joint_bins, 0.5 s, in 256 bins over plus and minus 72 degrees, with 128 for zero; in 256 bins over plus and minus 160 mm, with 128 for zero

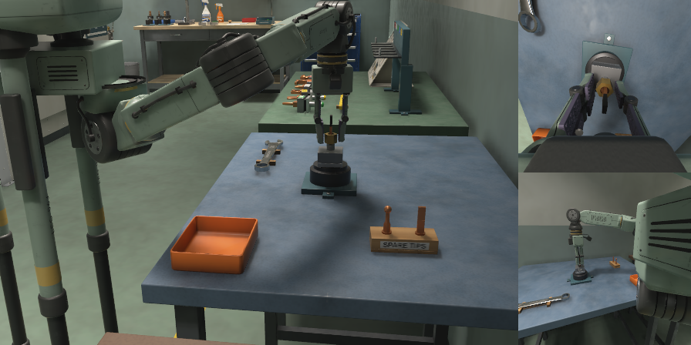R joints 43 113 -76 104 116 -97 -25, 666 112 985, 0 0 -100, 100 1 0, 33. Torso joints 603. Base. Camera 564 -1074 1292, -5 95 -32, 100 4 -2

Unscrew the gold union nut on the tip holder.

128 128 128 128 128 128 229 71 128 128 128 128
